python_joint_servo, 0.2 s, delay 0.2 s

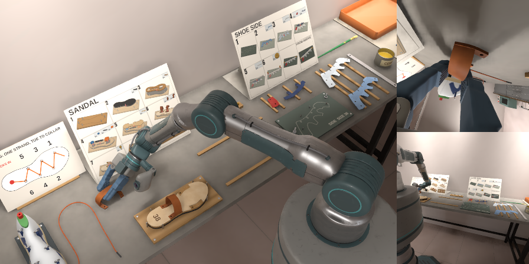R joints -39 81 61 -104 -55 46, 465 607 31, -34 74 -58, -91 -42 0, 27. Torso joints 301. Base. Camera -464 573 1354, 63 -20 -75, -31 -95 0
arm.servo_j([-0.683, 1.416, 1.069, -1.806, -0.952, 0.801])
arm.gripper.move(0.027)
torso.move(0.301)
base.move(0.000, 0.000, 0.000)

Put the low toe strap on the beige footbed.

arm.servo_j([-0.680, 1.242, 1.246, -1.784, -0.935, 0.801])
arm.gripper.move(0.000)
